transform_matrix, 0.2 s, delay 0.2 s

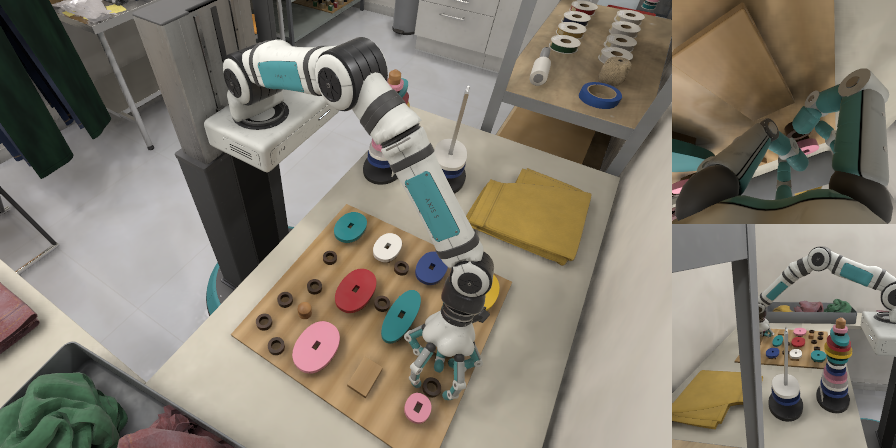R 715 -256 12, 8 -38 -92, 19 -90 39, 71, tips 0 28 100, 26 -8 108, 30 42 147, -30 41 147, -26 -8 108. Base. Camera 719 -626 842, -37 54 -76, 83 56 0
matrix: 0.979 0.190 0.079 0.715 0.205 -0.900 -0.384 -0.256 -0.002 0.392 -0.920 0.012; gripper: 0.071; thumb: 0.000 0.028 0.100; index: 0.026 -0.008 0.108; middle: 0.030 0.042 0.147; ring: -0.030 0.041 0.147; little: -0.026 -0.008 0.108
base: 0.000 0.000 0.000

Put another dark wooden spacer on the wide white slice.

matrix: 0.979 0.189 0.080 0.715 0.205 -0.901 -0.384 -0.256 -0.001 0.392 -0.920 0.010; gripper: 0.070; index: 0.025 -0.008 0.109; middle: 0.030 0.041 0.147; ring: -0.030 0.041 0.146; little: -0.025 -0.008 0.109
